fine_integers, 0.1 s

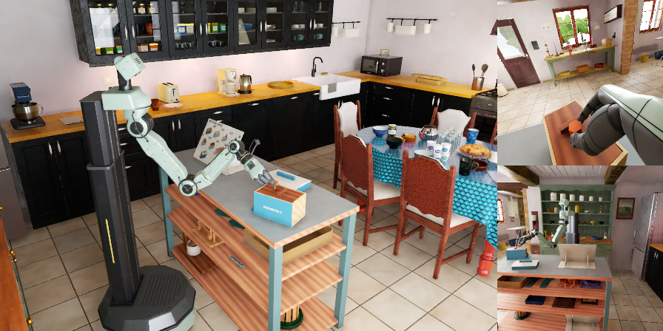R 753 -125 183, 69 7 -72, 10 -100 0, 11, tips 19 36 148, 20 78 150, 8 54 76, -13 52 68. Base. Camera 618 -1878 1007, 1 92 -39, 100 -1 -1
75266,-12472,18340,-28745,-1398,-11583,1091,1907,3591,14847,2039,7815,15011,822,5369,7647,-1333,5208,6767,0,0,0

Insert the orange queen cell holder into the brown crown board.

75240,-12555,17449,-28400,-1357,-11861,0,1982,4461,14648,2154,6954,14806,821,5320,7675,-1332,5216,6770,-1,0,1
